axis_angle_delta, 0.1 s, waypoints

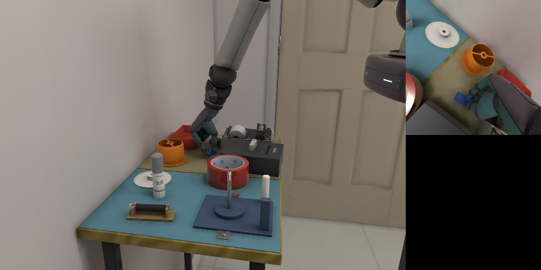R 550 -134 24, -34 5 -94, 93 -12 -34, 2, tips 15 36 124, 25 53 126, 6 54 125, -10 42 56, -22 41 51. Camera 484 794 387, 9 -94 -32, -100 -9 -2

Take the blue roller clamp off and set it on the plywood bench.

position: 0.0 0.0 0.0; gripper: 1.3; thumb: 0.0 -0.7 0.0; index: 0.1 0.9 0.0; middle: -0.1 0.8 0.0; ring: 0.0 0.0 0.1; little: 0.0 0.0 0.0
